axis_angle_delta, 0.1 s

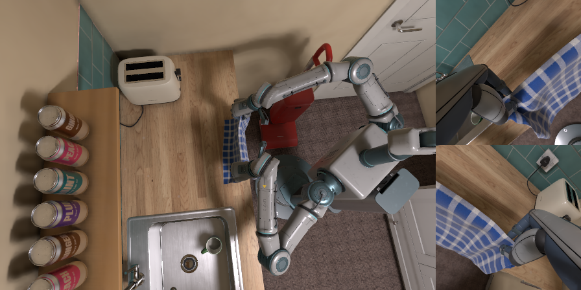R 502 190 341, -11 -13 -99, 67 72 -17, 0, tips 17 42 122, 20 59 122, 1 51 124, -13 48 120, -27 50 106. L 335 345 338, -15 -17 -97, -65 -72 23, 0, tips 18 -39 120, 22 -53 121, 4 -47 123, -13 -48 119, -28 -50 106. Camera 313 505 1358, 16 -15 -98, -68 -74 0

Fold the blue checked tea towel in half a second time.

right position: -2.0 -3.1 2.2; rotation: -0.73 0.66 0.18 2.8; thumb: 0.3 3.0 -1.8; index: 0.0 -1.7 -0.6; middle: 0.4 -1.3 -0.7; ring: 0.0 0.0 0.0; little: 0.0 0.0 0.0
left position: -2.1 -3.3 2.3; rotation: -0.75 0.66 0.05 4.2; thumb: 0.1 -2.6 -1.4; index: -0.2 1.6 -0.7; middle: 0.1 1.0 -0.5; little: 0.1 -0.1 0.1
